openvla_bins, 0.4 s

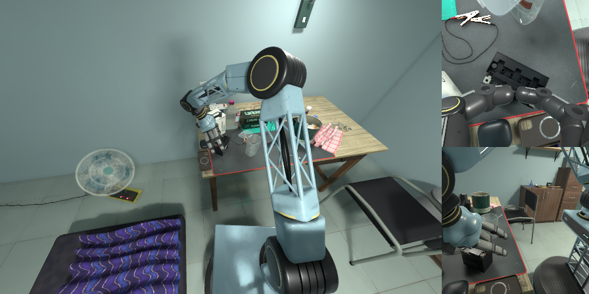R -11 -58 906, 50 62 60, -4 72 -70, 1, tips 0 -15 158, 30 110 168, 0 10 160, -30 109 169. Base. Head 2 48. Camera 1498, 0 -67 -74

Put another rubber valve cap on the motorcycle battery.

130 130 130 127 195 63 0 128 128 128 128 127 128 128 128 128 128 128 128 128 128 128 128 128
